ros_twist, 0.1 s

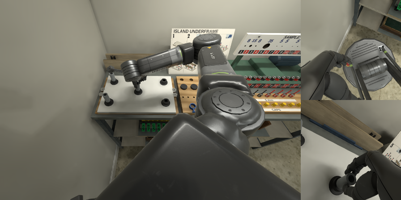R 424 -339 922, 4 0 -100, 54 -84 3, 20, tips 15 27 124, 25 62 126, 6 64 125, -10 43 56, -22 42 51. L 100 145 789, -61 -35 -71, -75 -2 66, 96, tips 15 12 123, 21 -106 124, 4 -106 125, -13 -107 122, -28 -104 102. Base. Head -46 54. Camera 47 -54 1416, 40 -42 -81, -72 -69 1

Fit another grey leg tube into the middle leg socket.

right_twist: {linear: {x: 0.002, y: 0.005, z: -0.002}, angular: {x: 0.00, y: 0.00, z: 0.00}}
right_gripper: {position: 0.006}
right_thumb: {thumb_x: 0.012, thumb_y: -0.006, thumb_z: 0.007}
right_index: {index_x: 0.000, index_y: 0.000, index_z: 0.000}
right_middle: {middle_x: 0.001, middle_y: -0.011, middle_z: -0.007}
right_ring: {ring_x: 0.000, ring_y: 0.000, ring_z: 0.000}
right_little: {little_x: 0.000, little_y: 0.000, little_z: 0.000}
left_twist: {linear: {x: 0.000, y: 0.000, z: 0.000}, angular: {x: 0.00, y: 0.00, z: 0.00}}
left_gripper: {position: 0.096}
left_thumb: {thumb_x: 0.000, thumb_y: 0.000, thumb_z: 0.000}
left_index: {index_x: 0.000, index_y: 0.000, index_z: 0.000}
left_middle: {middle_x: 0.000, middle_y: 0.000, middle_z: 0.000}
left_ring: {ring_x: 0.000, ring_y: 0.000, ring_z: 0.000}
left_little: {little_x: 0.000, little_y: 0.000, little_z: 0.000}
cmd_vel: {linear: {x: 0.000, y: 0.000}, angular: {z: 0.00}}
head: {pan: 0.00, tilt: 0.00}
